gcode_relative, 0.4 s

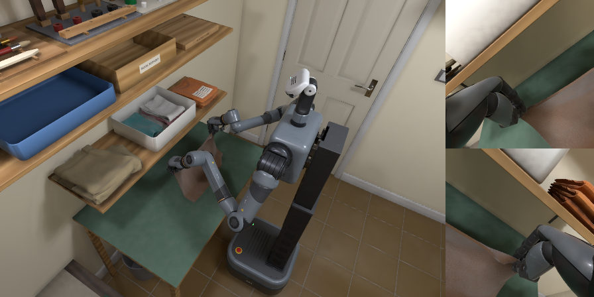R 542 -140 210, 12 -2 -99, 99 -12 12, 0, tips 16 33 123, 24 50 125, 6 49 126, -13 48 121. L 548 224 210, 12 -1 -99, -99 -1 -12, 0, tips 14 -48 120, 24 -48 123, 6 -60 125, -13 -50 121. Base. Camera -58 998 1365, 29 -64 -71, -88 -47 7

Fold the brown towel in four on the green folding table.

T1 G91 G1 X23.2 Y-0.1 Z-29.4 A-0.5 B-4.0 C0.5 S0.0
T2 G91 G1 X23.4 Y-0.7 Z-28.9 A0.1 B-3.8 C-0.4 S0.0
